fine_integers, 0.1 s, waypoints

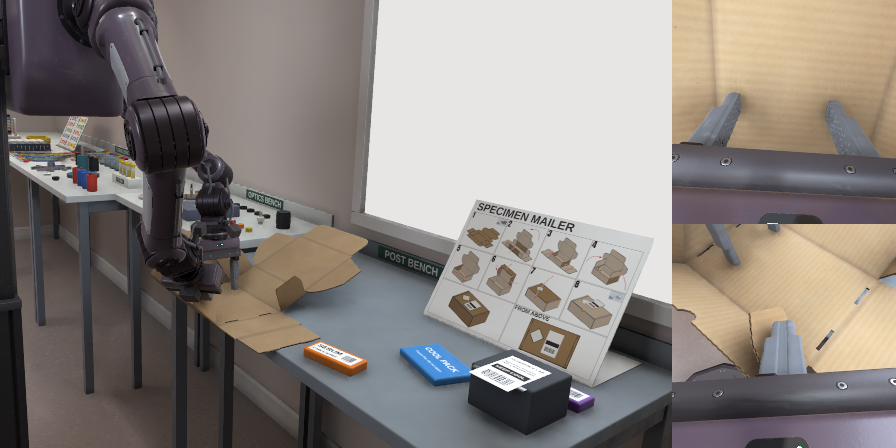R 290 -119 64, 58 53 -62, 69 -72 4, 0. L 394 36 16, 0 -15 -99, -100 0 0, 80. Base. Camera -266 -1240 505, 61 76 -22, 79 -61 6
28973,-11894,6391,-23938,-9903,-11774,0,39417,3570,1601,21379,-21465,1618,7965,0,0,0

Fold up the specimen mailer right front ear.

29242,-16766,6240,-23951,-9910,-11748,33,39267,3426,653,21290,-21430,1611,7994,1,-20,3
